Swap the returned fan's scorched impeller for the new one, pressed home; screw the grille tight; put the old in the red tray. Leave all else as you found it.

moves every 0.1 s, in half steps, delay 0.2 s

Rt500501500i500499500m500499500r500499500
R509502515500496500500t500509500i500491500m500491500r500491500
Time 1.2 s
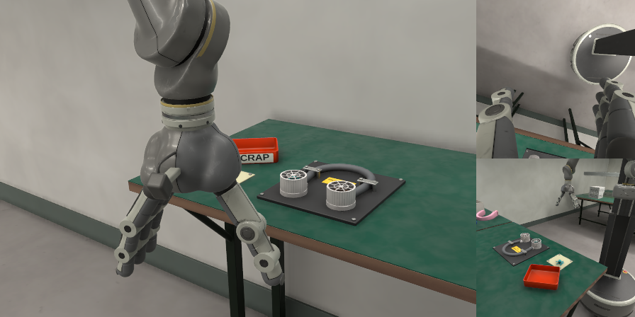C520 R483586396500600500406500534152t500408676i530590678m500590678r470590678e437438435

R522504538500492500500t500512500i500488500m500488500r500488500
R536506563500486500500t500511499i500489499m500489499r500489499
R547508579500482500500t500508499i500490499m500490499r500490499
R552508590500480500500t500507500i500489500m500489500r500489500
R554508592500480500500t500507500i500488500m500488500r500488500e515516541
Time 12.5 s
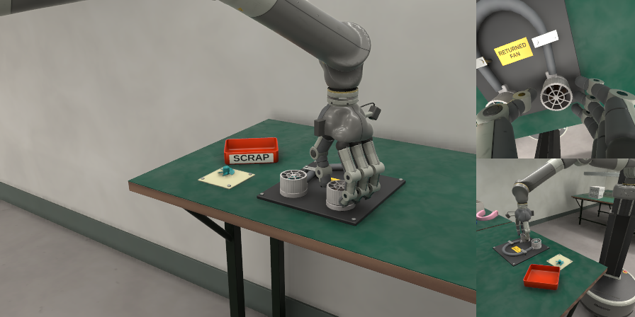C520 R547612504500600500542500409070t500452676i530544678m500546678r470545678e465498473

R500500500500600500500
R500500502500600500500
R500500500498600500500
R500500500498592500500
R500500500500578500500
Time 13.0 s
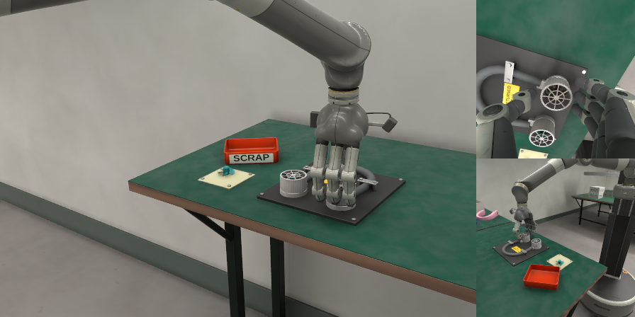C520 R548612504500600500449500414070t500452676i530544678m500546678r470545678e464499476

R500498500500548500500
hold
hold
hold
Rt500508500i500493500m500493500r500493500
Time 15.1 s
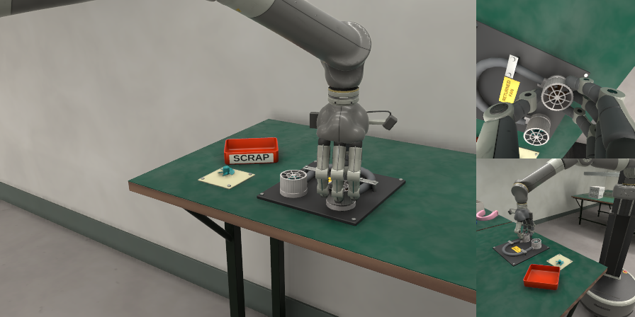C520 R547612505500600500479500402052t500465675i530526676m500540678r470525676e464499476

R500498496502396500500
R500498496500396500500e508498476
R502500496500396500500
R502500498502398500500
R502498498502396500500
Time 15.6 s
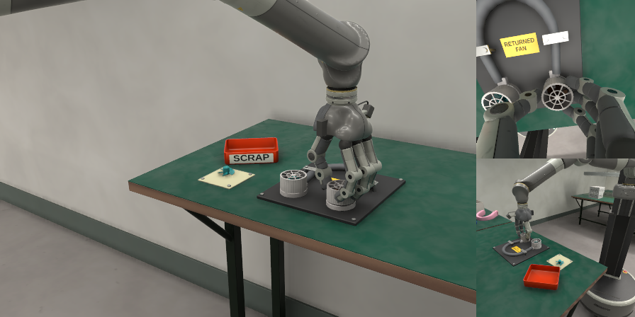C520 R547612505500600499571499429052t500465675i530526676m500540678r470525676e465498471

R504498498500396500500
R504500498500396500500
R504500500500398500500
R504498500500400502500
R504498500500402502500
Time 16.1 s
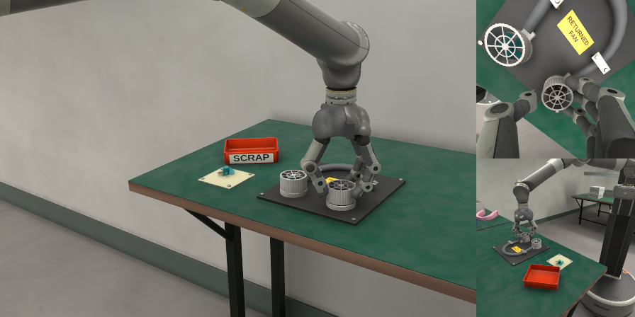C520 R547612504500600500598500521052t500465676i530526676m500540678r470525676e467498467

R504498502500402500500e505508484
R502498502500402500500
R502498502500402500500
R502496504500402500500
R502496504500402502500
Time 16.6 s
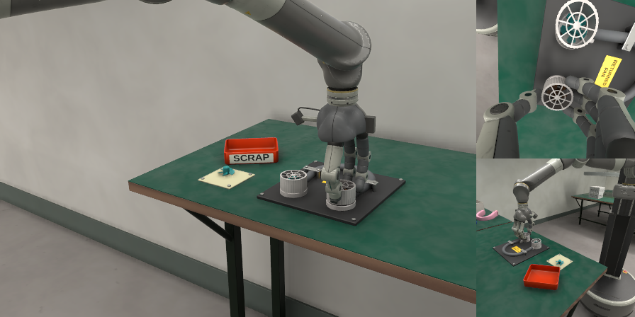C520 R547612503500600500540500592052t500465676i530526676m500540678r470525676e468499463

R500496504500404502500
R500496504500410500500
R498494504500424500500
R498496504500456500500
R498500502500486500500
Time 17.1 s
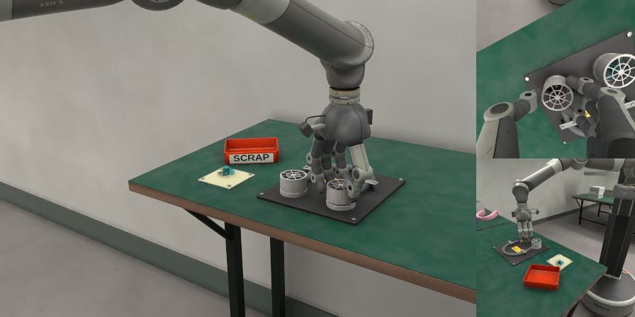C520 R548611503500600500451500587052t500465676i530526677m500540678r470525676e469501461

R500500500
R500500500500500500500
hold
R500496500
R500474498500504500500e501486488
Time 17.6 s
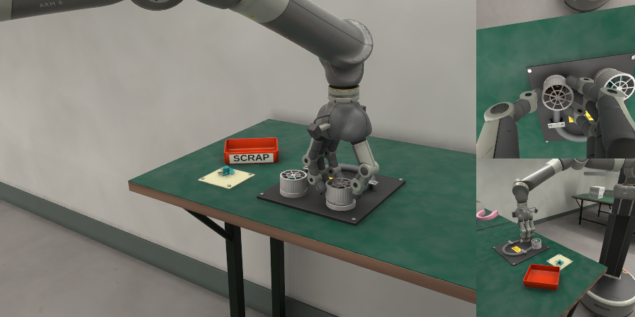C520 R548611504500600500435500576052t500465676i530526677m500540678r470525676e469501461

R501452492500512500500e499468484
R508452466500544500500m500479496r500494499
R514466441500578500500
R517482429500594500500
R519492427500596500500
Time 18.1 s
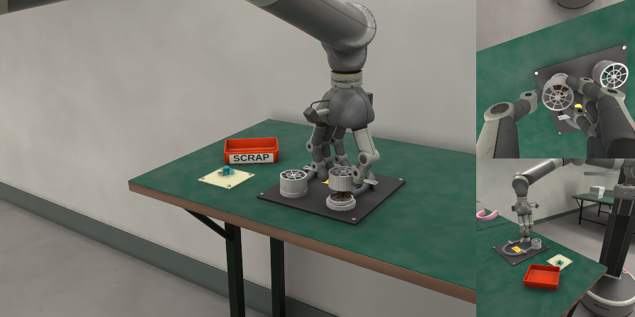C520 R549602499500600500455500589052t500465676i530527677m500540678r470525676e468495458

R517498429500598502500
R517504429500598502500
R517518429500594500500
R514534437500584500500e506522476
R508552462500552500500e509540485
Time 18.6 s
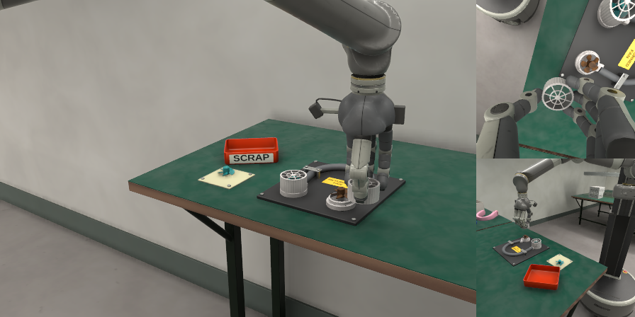C520 R554602479500600500545500589052t500465676i530527677m500541678r470525677e469492450

R505564486500518498500
R500558500
R498540502
R500520502
R500506500500500500500
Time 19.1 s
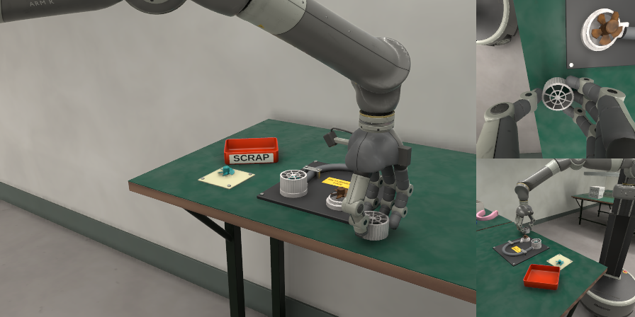C520 R555616472500600500571500570052t500465676i530527677m500541678r470525677e470501447

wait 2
Rt500515496i500498500m500482497r500499500
Rt500500504i500517507m500498503r500517506
Rt500472508i500561502m500524505r500555504
Rt500452504i500589484m500538502r500586488
Rt500447497i500573479m500542497r500573482
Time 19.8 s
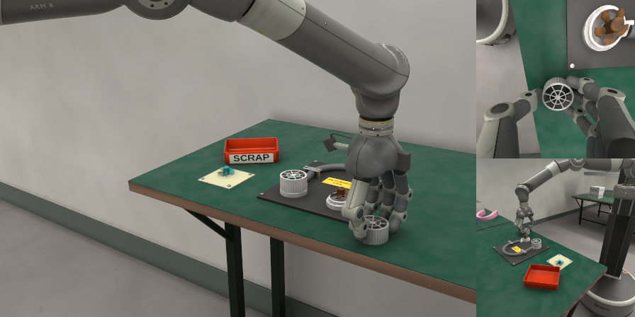C520 R555617472500600500571500570053t500465676i530529678m500541679r470528678e470503448

Rt500462493i500544477r500541482
Rt500481494i500519486m500517496r500517489
Rt500491497i500510492r500513490
Rt500494498r500511491
R500494500t500505499m500491500
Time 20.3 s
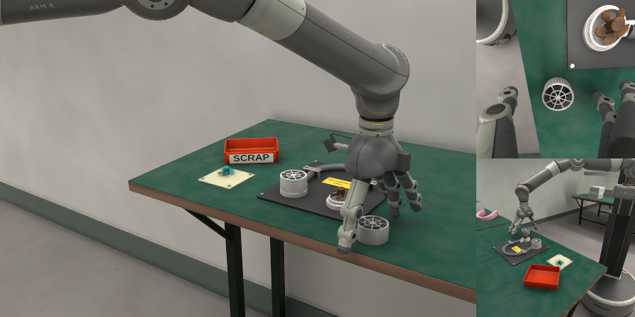C520 R555617472500600500571500570150t500412678i530620661m500586679r470614666e470504448

R500482500t500511499m500488500
R500472500m500489499
R500466500t500509499m500490499
R498462504500504500500t500508499m500489499
R497456510500508500500t500508500m500488500
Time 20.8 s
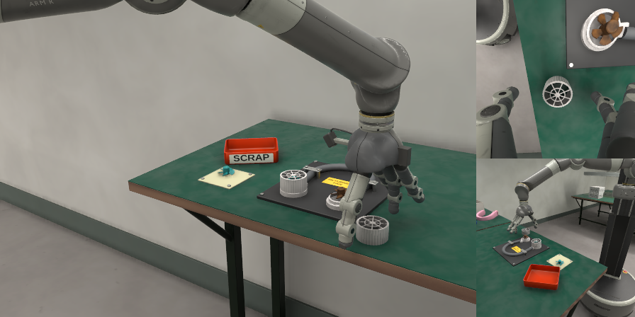C520 R555614472500600500571500570137t500418677i530625657m500579679r470620661e470501448

R495456516500512500500t500507500m500488500
R494464524500516500500t500507500m500487501
R492476534500524500500t500507499m500487500
R489486545500536502500t500508500m500488500
R486492553500542502500t500508500m500488500
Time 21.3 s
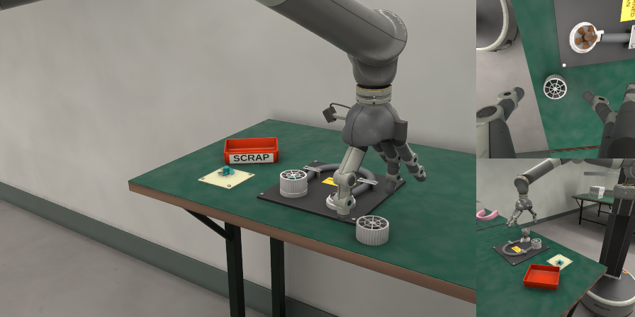C520 R555603475501600500577499564111t500428676i530625657m500562678r470620661e469492449

R486496553498542500500t500509500m500488500
R487500551500540500500t500510500m500488500
R487500551500538500500t500510500m500488500
R489502547500536500500t500510500m500488500
R489502543500534500500t500510500m500488500
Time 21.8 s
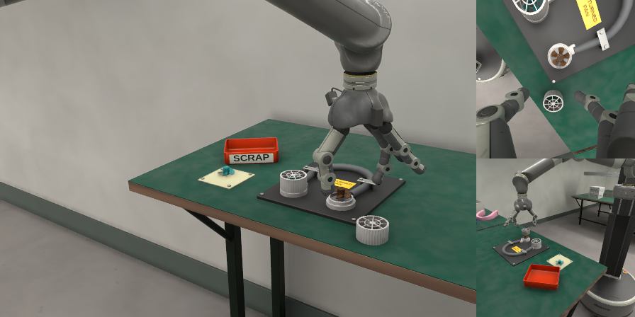C520 R551601489500600500595500531082t500439676i530625657m500544678r470620661e467490458

R489504539500530500500t500511500m500489500e497506518
R492506536500526500500t500511500m500495500
R494508528500522500500t500512500m500496500
R495510522500516500500t500512500
R495512516502510498500t500512500m500498500
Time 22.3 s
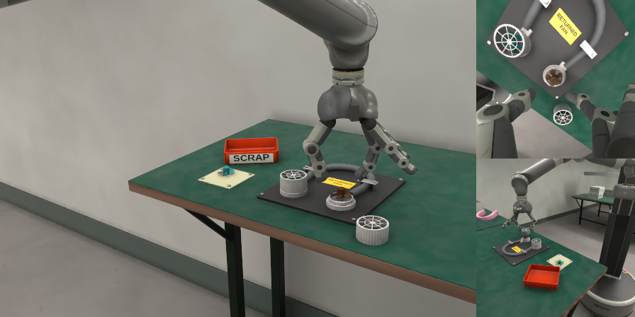C520 R548602501500600500600500500052t500453676i530625657m500528678r470620661e466492465

R497514510502506498500t500512500
R498510506500504500500t500505498i500499501m500490497r500503497
Rt500503500i500499500m500499500r500505496
Rt500505498m500494498r500504496
Rt500512497i500496503m500487495r500501499
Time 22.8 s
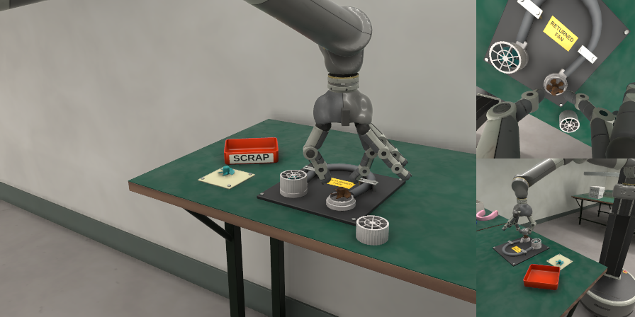C520 R547606504500600500599500489033t500468676i530625657m500525678r470620661e466494468

Rt500501500i500503497m500501500r500504497
Rt500500501i500505496m500507502r500503497
Ri500505496r500505496
Rt500498501i500505496r500503497
Ri500504496
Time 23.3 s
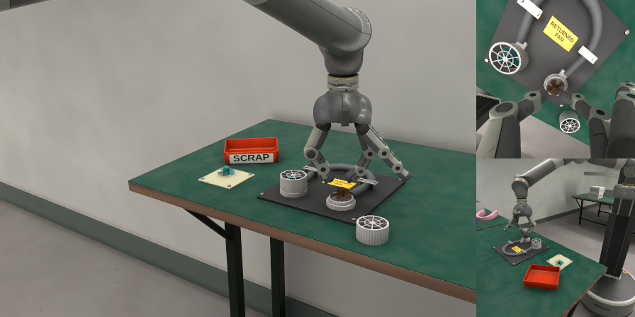C520 R547606505500600500599500489023t500474675i530619662m500520676r470622660e466494468

R500504500i500503497
R500512500i500503497
R500520500i500504496
R500522500
R500520500
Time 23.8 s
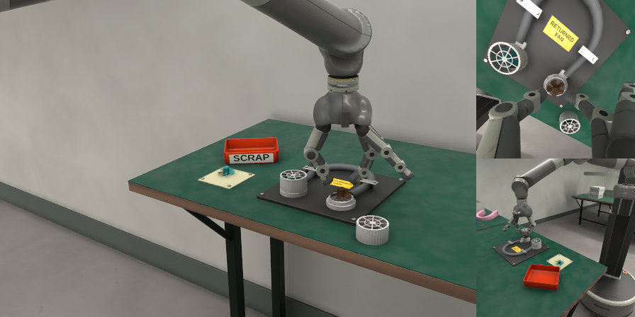C520 R547607504500600500599500489030t500472676i530622660m500526678r470624657e466495468

R500516500
R500510500
hold
hold
hold
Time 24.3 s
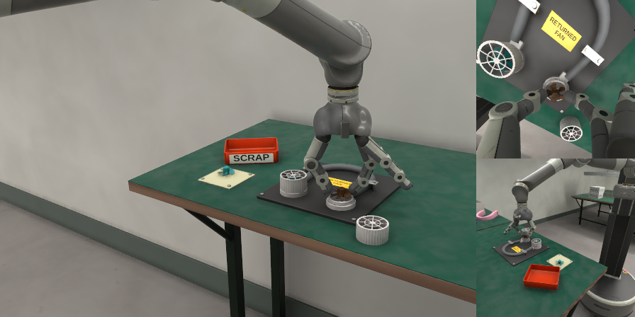C520 R547612505500600500599500489030t500472676i530622660m500526678r470625657e466499469

Rt500504500i500503497m500496500
hold
Rt500504500m500496500
Rt500504500m500496500
Rt500504500m500501500
Rt500504500
Rt500504500
Rt500504500
Rt500504500
Rt500504500
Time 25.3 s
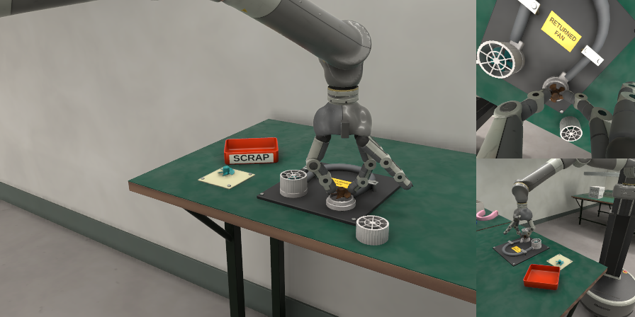C520 R547611505500600500599500489021t500480676i530621660m500524678r470625657e466499469

Rt500503499m500493498r500499501
Rt500513495i500501499m500479492r500494505
Rt500522489i500497502m500464483r500493506
Rt500528485i500494505m500462479r500492506
Ri500493505r500492506
Ri500495504r500492506
R502498498i500495503r500492505
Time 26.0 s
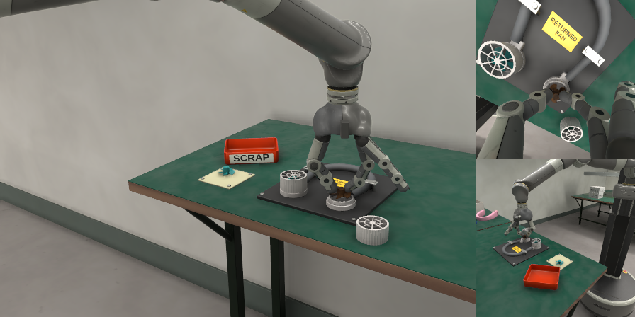C520 R547612505500600500599500490011t500482675i530615665m500517676r470618662e466499469

R502494498i500494504m500464480r500492505
R502492498r500492505
R502488498i500495503r500492505
R502484498r500492505
R500490498m500466481r500491504
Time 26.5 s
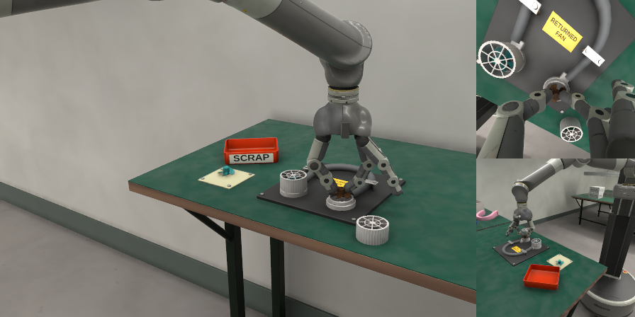C520 R547612505499600500599501490011t500482675i530607671m500517676r470607670e466499468

R500494498i500497501
hold
Ri500497502r500498501
Rt500523489i500494503m500472486r500497501
Rt500518492i500492504m500480491r500494503
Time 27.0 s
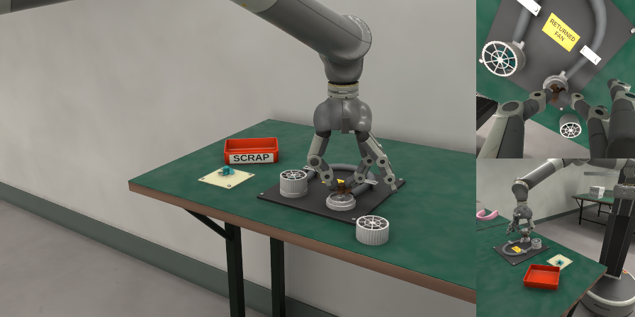C520 R547609504500600500599500489010t500482675i530602673m500516675r470595676e466497468

R500500502t500512495i500496502m500488496
Ri500497501r500498501
Rr500502499
Rt500509496i500499500m500490497
Rt500508497i500499500m500493498r500503499
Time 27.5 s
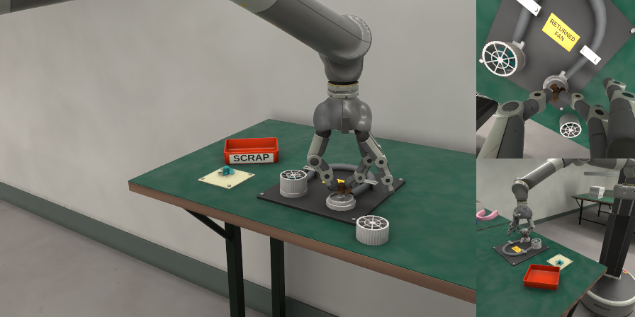C520 R547609504500600500599500489011t500482675i530596676m500516676r470590678e466497468

R500496500t500506497m500495498
R500492500m500495498
R496480506t500505498i500501500m500496499r500501500
R489468515t500504499m500496499
R478466535
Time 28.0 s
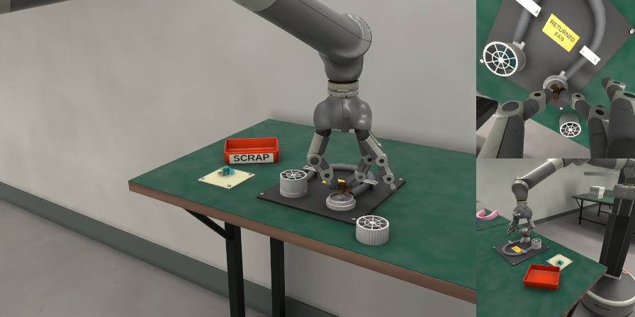C520 R547608505500600500599500489012t500482675i530593677m500517676r470594677e466496468

R464474560502498498500t500505499m500495499
R455486579
R450494587502496498500i500500499
R450498591i500501499m500494498r500501499
R450500589502496500500
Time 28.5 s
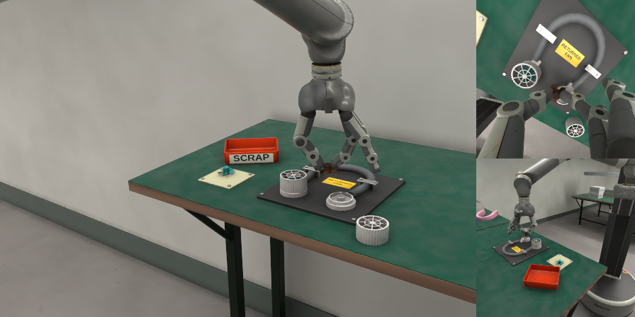C520 R540601517501600501600499490012t500483676i530595677m500518677r470595677e462487473

R450500589502496498500i500502499r500502499
R450500589
R450500589502498498500i500502499e479504541
R450500589502496498500e479508539
R450500589504496498500
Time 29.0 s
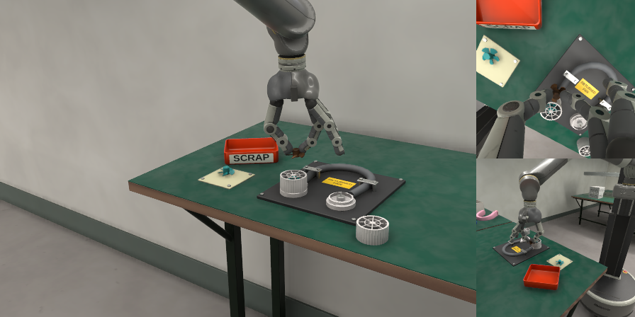C520 R526601542503600502600497494012t500483676i530596676m500518677r470596676e456485486

R450500589502496498500
R452500589502496498500
R452502587502498498500
R457506577502498498500
R461512568502496498500
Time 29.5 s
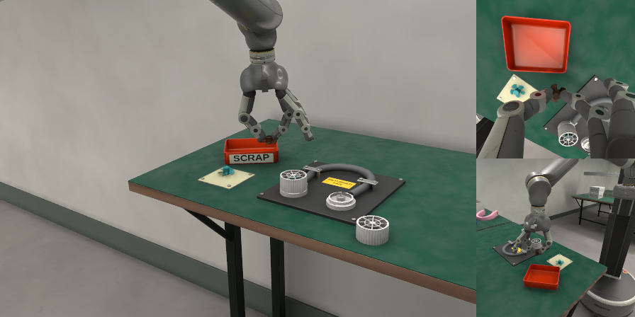C520 R513601567504600504600496497012t500483676i530597675m500518677r470597675e449489499

R471518550
R482524531
R493522516502500500500
hold
hold
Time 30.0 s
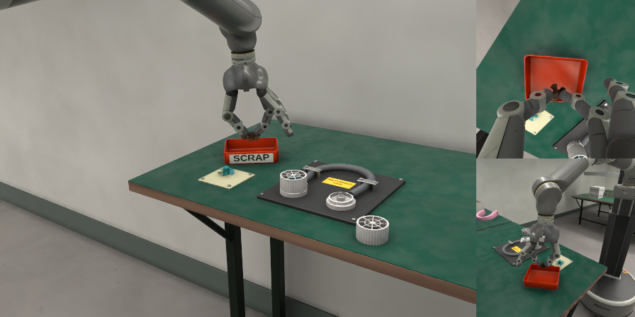C520 R503605583505600505600495499012t500483676i530597675m500518677r470597675e443498508

R500498500
hold
hold
R500514500
R500530500
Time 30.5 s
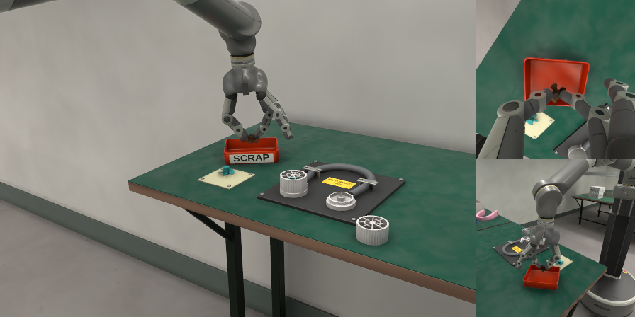C520 R503607584505600506600495499012t500483676i530597675m500518677r470597675e443499509

R500540500
R500538500
R498530500
R500522500
R500512500
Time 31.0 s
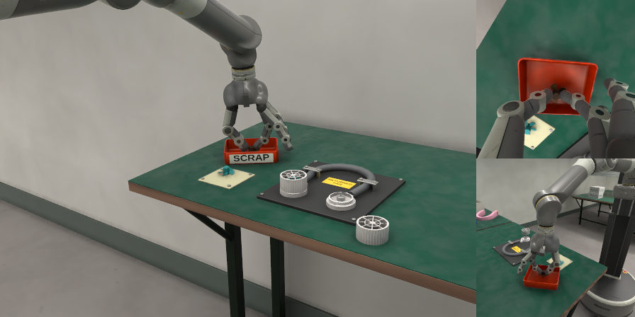C520 R503615584505600506600495499012t500483676i530597675m500518677r470597675e443505509

hold
hold
hold
Rt500502499m500497499
Rt500501500m500499500
Rt500498500m500502500
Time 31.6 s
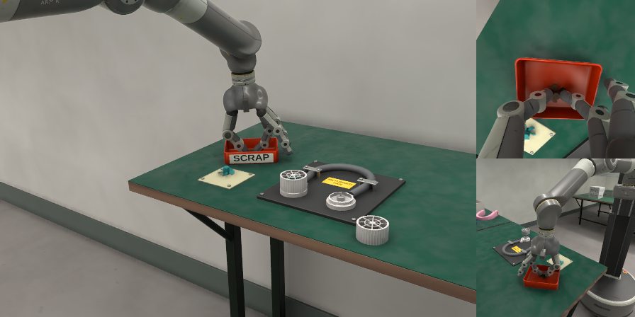C520 R503617584505600506600495499012t500483676i530597675m500518677r470597675e443507510

Rt500497500m500503500
Rt500496500m500504500
Rt500496500
Rt500494500i500513493r500513493
Ri500519489m500501501r500518489
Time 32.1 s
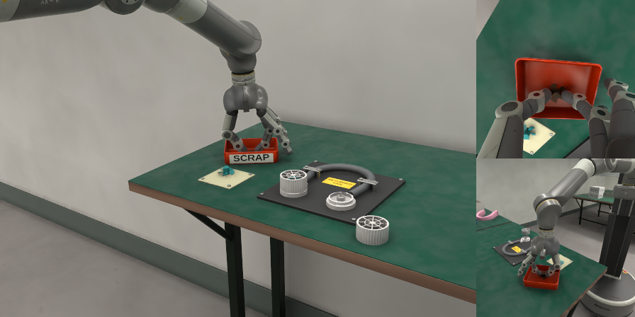C520 R503617584505600506600495499018t500480676i530597675m500521677r470597675e443507510

Ri500520488r500522486
Ri500515489m500501501r500516489
R500486500i500510492r500511492
R500462500i500505495r500505495
R497440492500508500500i500505496r500503497
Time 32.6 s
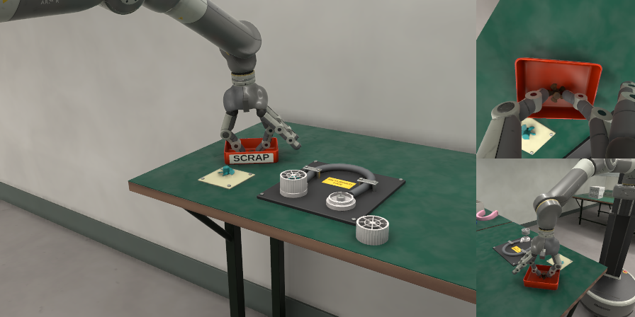C520 R503617584505600506600495499025t500474676i530619662m500523678r470621661e443507510

R487430479498524500500i500505496
R475440460496546504500
R460464437496572506500i500504496
R453488421497588508500i500502498
R451502419497590508500
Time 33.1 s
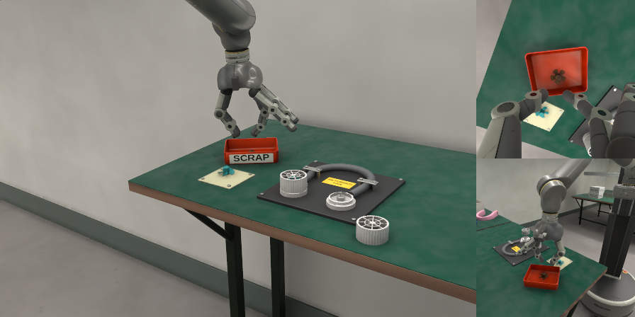C520 R499602577505600503596496473025t500474676i530623658m500523678r470624657e442489507

R457516429497580508500
R467530448498560506500
R480540467498538504500
R491540485
R498530498
